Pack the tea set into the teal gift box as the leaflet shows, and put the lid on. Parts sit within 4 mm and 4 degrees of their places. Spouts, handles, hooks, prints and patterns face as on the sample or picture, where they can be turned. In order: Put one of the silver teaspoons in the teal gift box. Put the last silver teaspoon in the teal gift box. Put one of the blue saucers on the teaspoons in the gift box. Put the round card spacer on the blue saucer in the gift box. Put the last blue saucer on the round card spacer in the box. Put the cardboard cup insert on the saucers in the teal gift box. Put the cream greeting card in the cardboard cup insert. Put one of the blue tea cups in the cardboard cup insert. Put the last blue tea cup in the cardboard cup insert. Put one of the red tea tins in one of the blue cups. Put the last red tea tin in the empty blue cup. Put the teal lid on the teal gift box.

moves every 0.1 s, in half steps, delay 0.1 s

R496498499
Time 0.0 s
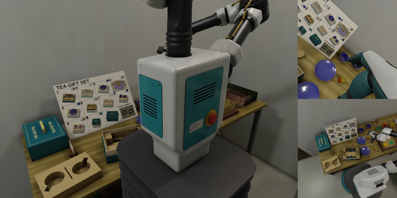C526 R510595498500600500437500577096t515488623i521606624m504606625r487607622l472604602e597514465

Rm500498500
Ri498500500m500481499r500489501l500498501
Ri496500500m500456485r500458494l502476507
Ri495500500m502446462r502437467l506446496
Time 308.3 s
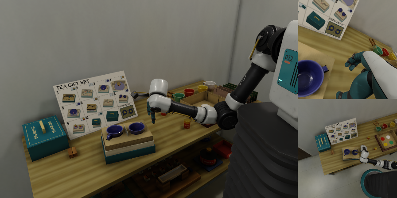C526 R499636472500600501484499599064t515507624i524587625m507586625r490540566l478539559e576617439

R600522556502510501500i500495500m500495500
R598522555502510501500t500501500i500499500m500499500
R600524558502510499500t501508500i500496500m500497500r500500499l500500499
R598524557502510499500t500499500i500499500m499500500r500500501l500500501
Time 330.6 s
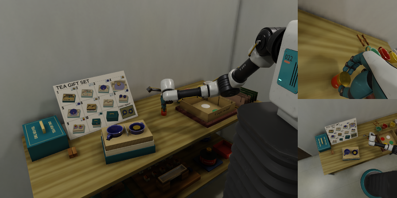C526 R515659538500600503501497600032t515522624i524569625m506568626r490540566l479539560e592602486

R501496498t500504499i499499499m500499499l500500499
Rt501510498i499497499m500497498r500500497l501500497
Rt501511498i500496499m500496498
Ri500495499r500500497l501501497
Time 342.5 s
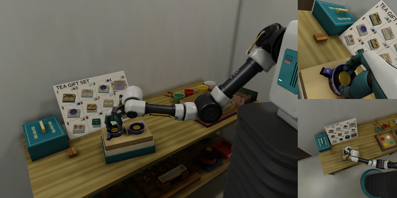C526 R452642454496600502414496551033t514523625i524573626m507570625r490541556l478542551e555605433

hold
Rt500498500m500503501
Rm500504501
hold
Rt501497500
R502490499m500505501
R502482499
R502472499t500497500
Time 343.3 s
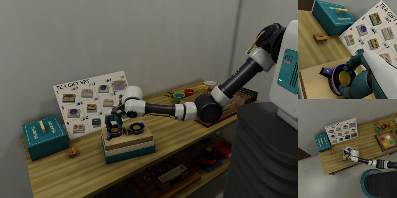C526 R452642454496600502414496551034t515523624i524571626m507572626r490542556l478542551e555605433

R501466498t500499500m500501500r500500501l500500501
R501474496t500501500m500497499r500498503l500499501
Rr500498506l501498505
Rt500502500r500499504l500499504
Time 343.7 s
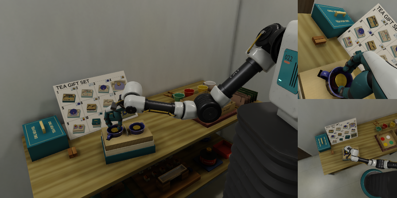C526 R452637454496600502414496551037t515520624i524571626m507574626r491541557l478541552e554604433

R502496499m500499500r500500503l501498504
Rm500499500r500500502l501498503
Rl501499503
Rr500500502
R502494499r500500502
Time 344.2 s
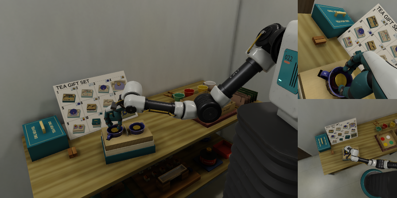C526 R452637454496600502414496551034t515522624i524571626m507572625r491540563l479538558e554604433

Rl500501501
Rr499500502
hold
hold
R507480519502494499500t500499500i500502500m500501500
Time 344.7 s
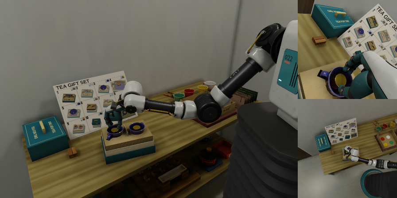C526 R452637454496600502414496551034t515522624i524571626m507571625r490540566l479539559e554604433

R515466542502486499500
R522468569502480499500i500501500
R528484585503476497500
R529494594505474497500
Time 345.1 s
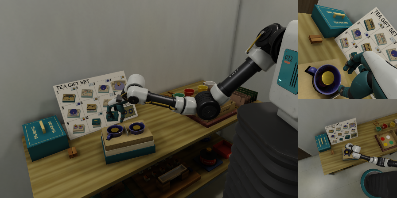C526 R455632464497600503409496542036t515521624i524573626m507572625r490540566l479539559e555605440

R529496594505472497500
R530500592503472497500
R527502587503474497500
R524510576504478499500
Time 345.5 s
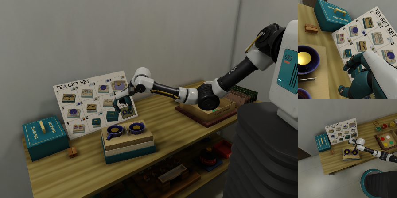C526 R461633484499600505403498523036t515521624i524572626m507572625r490540566l479539559e561604459

R521514558504482499500
R513510533
R505500512500496500500
hold
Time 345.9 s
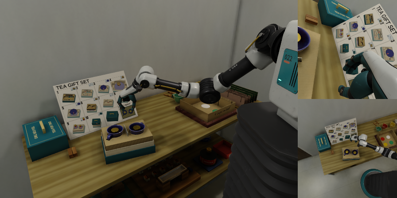C526 R464635494499600507401498513036t515521624i524572626m507572625r490540566l479539559e565601470

hold
R502496499
B502500501
B509500505
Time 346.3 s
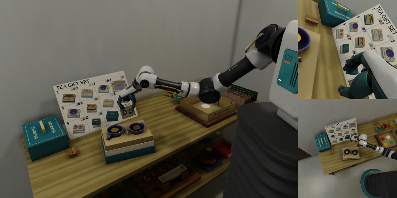C526 R464635494499600507401498513036t515521624i524572626m507572625r490540566l479539559e565601470

B518499511
B527499517
B535499521
B540499524
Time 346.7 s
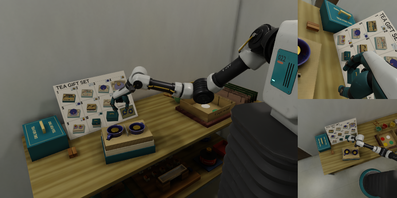C526 R452635488498600507400498509036t515521624i524572626m507572625r490540566l479539559e556601468

B543498526
B543498526
B541499525
B537499523
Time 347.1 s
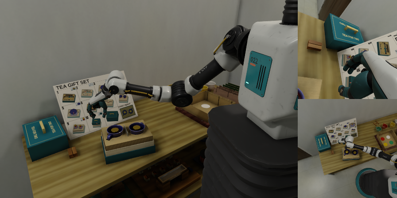C526 R425636474498600507400498502036t515521624i524572626m507572625r490540566l479539559e532601463

B531499519
B523499514
B514500509
B506500504
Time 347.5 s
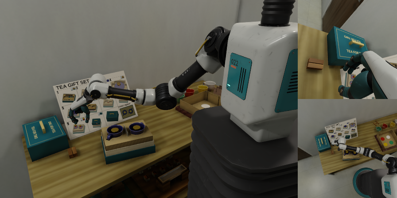C526 R409636463498600507400498496036t515521624i524572626m507572625r490540566l479539559e515601457

B506499504
B514496509
B524494515
B533493520
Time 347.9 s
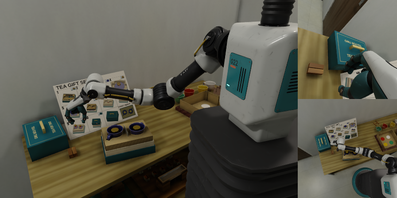C526 R405634459497600507400497494036t515521624i524572626m507572625r490540566l479539559e509601456

B539492524
B542492526
B543492527
B541492526
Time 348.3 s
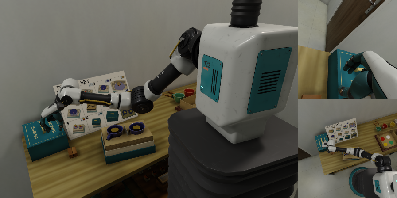C526 R380636445497600506401498487036t515521624i524572626m507572625r490540566l479539559e488601449

B537492523
B532493520
B525495516
B516497510
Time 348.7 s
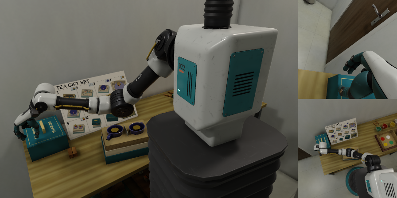C526 R361635431497600506402498480036t515521624i524572626m507572625r490540566l479539559e467601442

hold
hold
hold
hold
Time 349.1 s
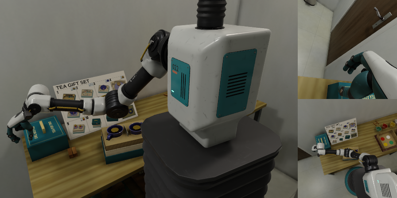C526 R359635428497600506402498479036t515521624i524572626m507572625r490540566l479539559e462602440

hold
hold
hold
hold
